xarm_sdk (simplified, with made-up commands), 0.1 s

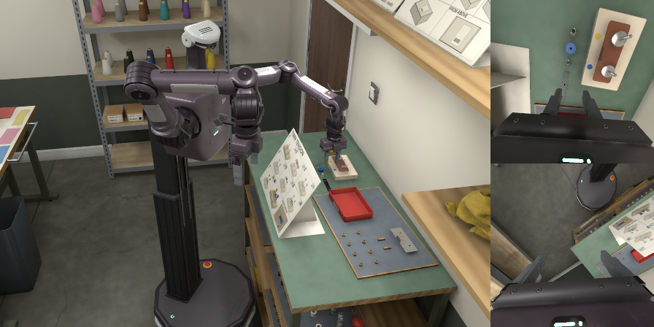R 395 -348 497, 0 0 -100, 0 100 0, 110. L 501 392 111, 1 0 -100, 81 59 0, 40. Base. Camera 830 -1355 1238, -33 77 -55, 92 39 -1
right.set_servo_cartesian([395.1, -348.3, 496.8, 179.9, -0.1, 180.0])
right.set_gripper_position(850)
left.set_servo_cartesian([501.5, 392.2, 111.1, 179.8, 0.3, 125.9])
left.set_gripper_position(307)
base.move(0.0, 0.0, 0.0)

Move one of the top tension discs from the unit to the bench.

right.set_servo_cartesian([395.6, -347.7, 496.8, 180.0, -0.1, 180.0])
left.set_servo_cartesian([504.1, 441.1, 115.5, 180.2, -0.2, 129.5])
base.move(0.0, -0.1, 0.0)
